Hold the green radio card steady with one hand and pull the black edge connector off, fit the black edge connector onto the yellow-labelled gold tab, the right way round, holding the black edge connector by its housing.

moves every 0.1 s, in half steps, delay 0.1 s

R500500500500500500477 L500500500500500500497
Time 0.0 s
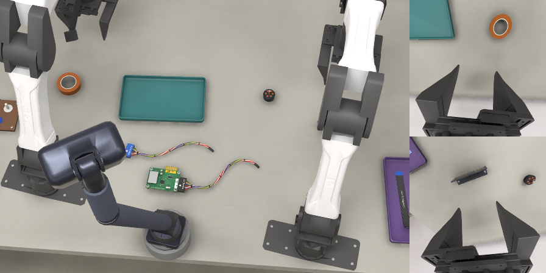C562 R568822448499600497403499525075 L425823485500600497403501525075

R486500494500504503500 L506502486503508497500
R463500486500510506500 L517502466507520493500
R432500471499516510500 L532500438514534486500
R403496464500522514500 L547496414521548479500
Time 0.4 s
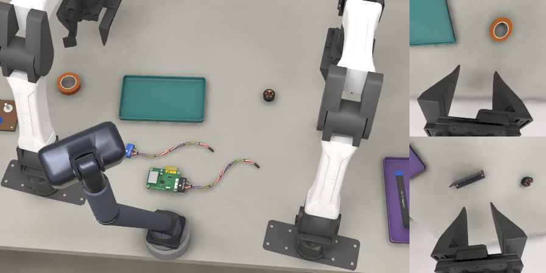C562 R562823445495600495405497531052 L428824479504600500407504536072

R387494462500526517500 L553496400524556473500
R384496460498528516500 L555500396523560472500
R384502457494528514500 L553506394521560473500
R384506454490526515500 L555512390520562475500
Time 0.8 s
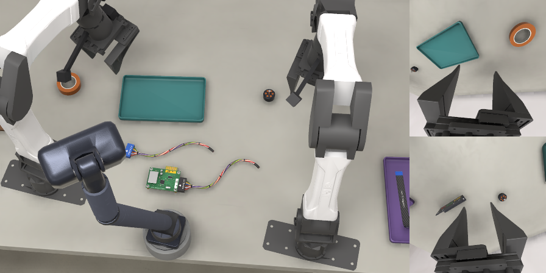C562 R541824437484599494413489547052 L438824460524596511428510569072

R382508454489526517500 L555514387519562473500
R383508455489526514500 L553514392516560473500
R383510455484528513500 L553516392514560472500
R383512455482526513500 L553518389514562469500
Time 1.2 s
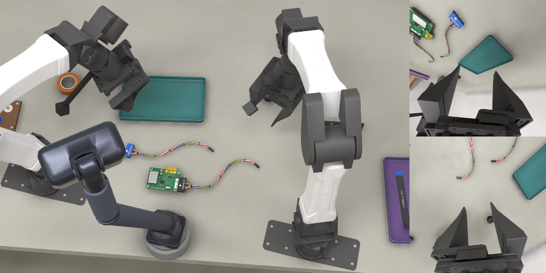C562 R521826430475596488422487561052 L448826441543590509459511591072

R386518455480526511500 L552524390514560469500
R389524455480524508500 L550530394513560470500
R397528458479522507500 L546536401510554473500
R408532464480518506500 L539538414507546476500
